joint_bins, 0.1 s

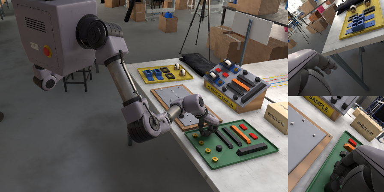R joints -18 40 102 11 -54 50, 396 -518 23, 0 0 -100, 86 -51 0, 23, tips 15 27 125, 22 65 126, 5 65 126, -11 40 66, -27 38 59. L joints -2 9 126 7 -86 5, 440 300 131, 0 0 -100, -100 0 0, 96, tips 15 12 123, 26 -105 124, 5 -106 125, -16 -106 122, -40 -102 103. Torso joints 517. Base. Camera -547 -845 773, 69 52 -50, 61 -79 2

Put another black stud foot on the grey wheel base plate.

128 128 128 128 128 128 21 129 134 126 128 128 127 128 128 127 128 128 127 128 128 128 128 128 128 128 128 128 255 128 128 128 128 128 128 128 128 128 128 128 128 128 128 128 128 128 128 128
